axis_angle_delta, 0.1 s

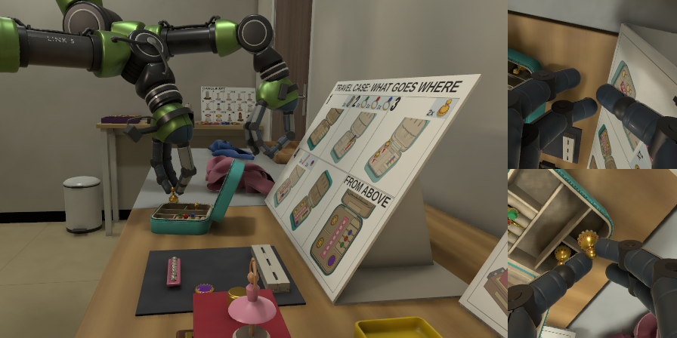R 446 59 865, 2 17 -98, -78 62 9, 6, tips 0 -9 146, 12 10 147, -12 18 146. L 607 166 923, -17 -25 -96, 94 26 -23, 5, tips 0 12 145, 12 -18 147, -12 -2 143. Base. Camera 633 -632 1040, -6 98 -20, 100 7 3

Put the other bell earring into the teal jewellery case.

right position: 0.0 0.0 -1.8; rotation: 0.74 -0.60 0.30 0.1; gripper: 0.0; thumb: 0.0 0.4 -0.2; index: 0.0 -0.6 -0.2; middle: 0.0 0.1 0.0
left thumb: 0.0 0.0 0.0; index: 0.0 0.0 0.0; middle: 0.0 0.0 0.0
base: 0.0 0.0 0.0
